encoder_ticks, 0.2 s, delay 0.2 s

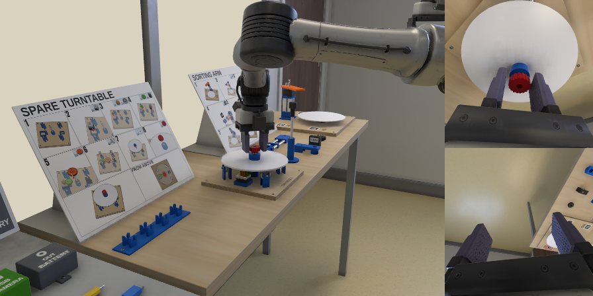R joints 114 -3 -94 64 -66 96 -113, 532 101 1175, 0 0 -100, 0 100 0, 94. L joints 45 103 -68 105 94 -67 -160, 307 621 898, 0 0 -100, 30 -95 0, 38. Torso joints 289. Base. Camera -776 643 1217, 96 6 -29, 6 -100 -1
3350,2015,980,2772,1299,3143,762,94,2560,3225,1280,3243,3119,1287,231,38,289,0,0,2048

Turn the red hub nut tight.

3352,2014,981,2768,1300,3146,760,94,2566,3227,1279,3245,3121,1284,647,38,287,0,0,2048
